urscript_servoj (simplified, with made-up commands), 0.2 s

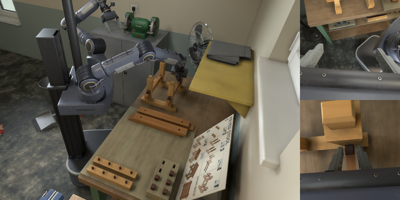R joints -15 70 7 54 -9 43 -42, 655 77 120, 21 40 -89, 88 -47 0, 28. L joints -45 -66 -31 112 -31 99 -39, 191 383 376, 43 -44 -79, -71 -70 0, 110. Torso joints 564. Base. Camera 265 -1165 928, 11 77 -62, 99 -10 5
right: servoj([-0.2597, 1.2243, 0.1234, 0.9483, -0.1560, 0.7517, -0.7264])
right: rq_move(190)
left: servoj([-0.7838, -1.1520, -0.5417, 1.9468, -0.5456, 1.7206, -0.6891])
left: rq_move(1)
set_torso([0.564])
set_base([0.000, 0.000, 0.0000])

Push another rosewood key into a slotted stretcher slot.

right: servoj([-0.2548, 1.1778, 0.1252, 0.9896, -0.1550, 0.7569, -0.7264])
set_base([0.000, 0.000, -0.0001])
